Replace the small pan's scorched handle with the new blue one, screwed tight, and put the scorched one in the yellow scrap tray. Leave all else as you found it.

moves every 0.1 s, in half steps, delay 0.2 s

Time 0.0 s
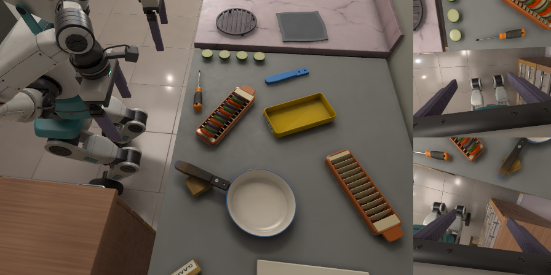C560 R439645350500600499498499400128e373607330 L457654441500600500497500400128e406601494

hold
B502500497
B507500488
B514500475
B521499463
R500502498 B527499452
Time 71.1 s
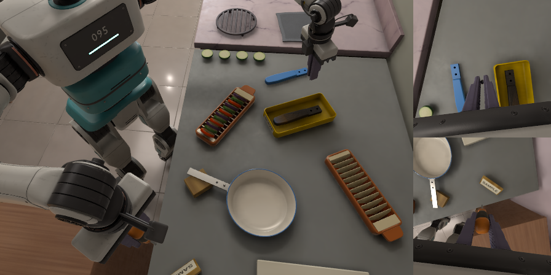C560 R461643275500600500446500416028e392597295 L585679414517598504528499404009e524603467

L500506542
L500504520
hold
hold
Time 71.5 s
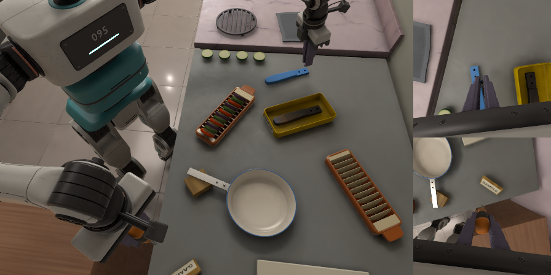C560 R461643275500600500446500416028e392597295 L585680429517598504528499404009e521604479

L500506502
L500516506
L498528512
L498538514
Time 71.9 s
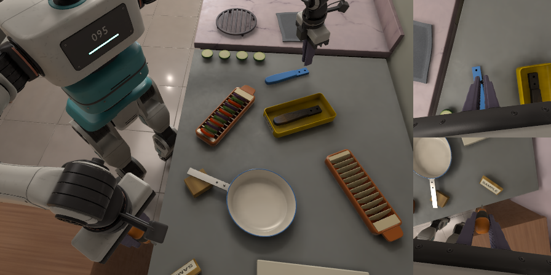C560 R461643275500600500446500416028e392597295 L585681430517598505528500404009e521605480

L498542516
L498540514
L498530508
L500522504
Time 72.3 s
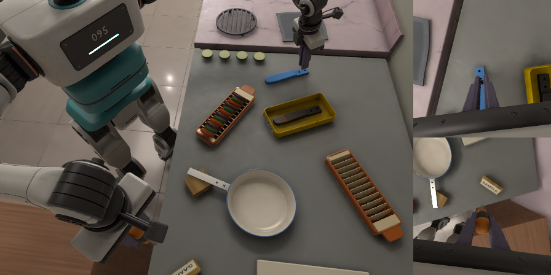C560 R461643275500600500446500416028e392597295 L584690434517598505528500404009e521607482

L500518502
L500516502
L500510500
L500506500
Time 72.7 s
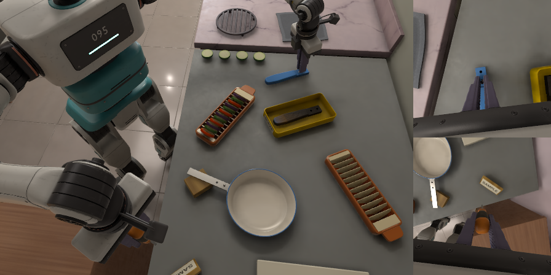C560 R461643275500600500446500416028e392597295 L584695434517598505528500404009e521609482

hold
hold
hold
L500500500500500500517
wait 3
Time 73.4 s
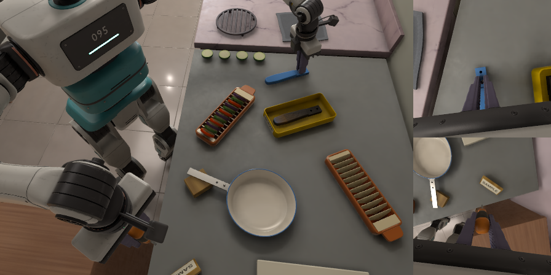C560 R461643275500600500446500416028e392597295 L584696435517598505528500404009e521610482

hold
hold
L500496500
L498492500
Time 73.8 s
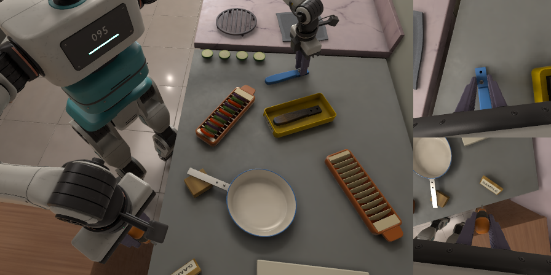C560 R461643275500600500446500416028e392597295 L584696435517598505528500404026e521610482

L490488496498500504510
L476484494498500508500
L460486490496500514522
L448490486494500520500
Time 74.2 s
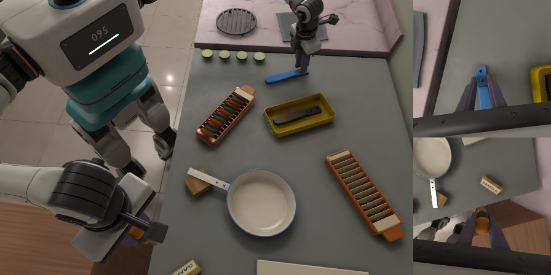C560 R461643275500600500446500416028e392597295 L583694434516599504528500404026e521609483

L450494486496500518504
L464498490496500512500
L480500494498500508500
L490500498
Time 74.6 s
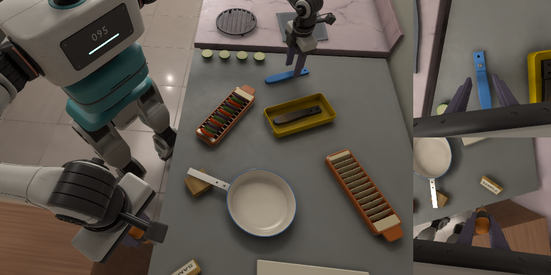C560 R461643275500600500446500416028e392597295 L573692431504600501528500404052e520609484

hold
hold
hold
hold
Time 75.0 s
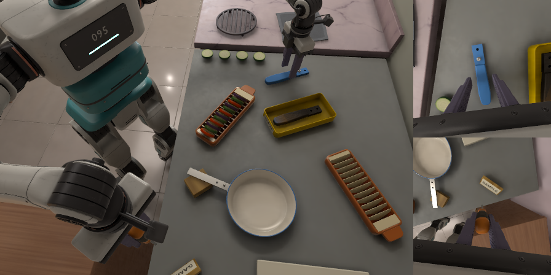C560 R461643275500600500446500416028e392597295 L571692431501600500528500404052e520609484

hold
hold
hold
hold
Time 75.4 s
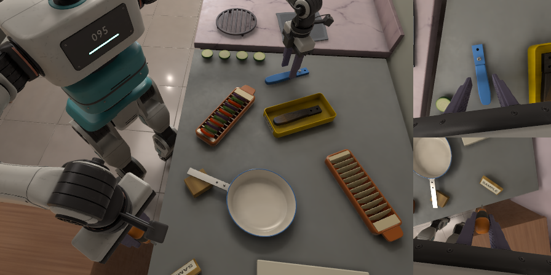C560 R461643275500600500446500416028e392597295 L571692431501600500528500404052e520609484

hold
hold
hold
hold
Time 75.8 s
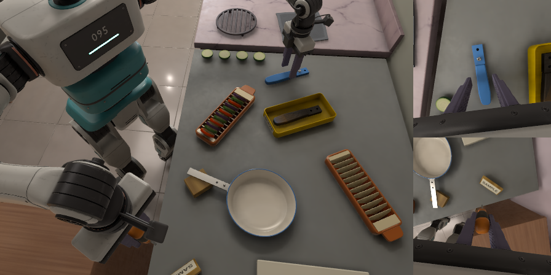C560 R461643275500600500446500416028e392597295 L571692431501600500528500404052e520609484

hold
hold
hold
L500508500
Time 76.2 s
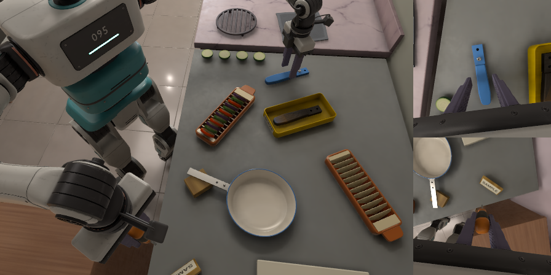C560 R461643275500600500446500416028e392597295 L571692431501600500528500404052e520609484

L502520502
L502530502
L500534500
L500526500
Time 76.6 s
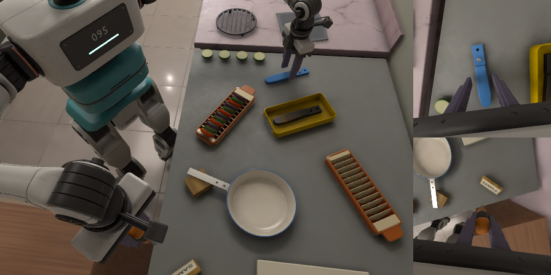C560 R461643275500600500446500416028e392597295 L571695431500600500528500404052e520610484

L500516500
L500506500
L500502500
L500500500500500500460
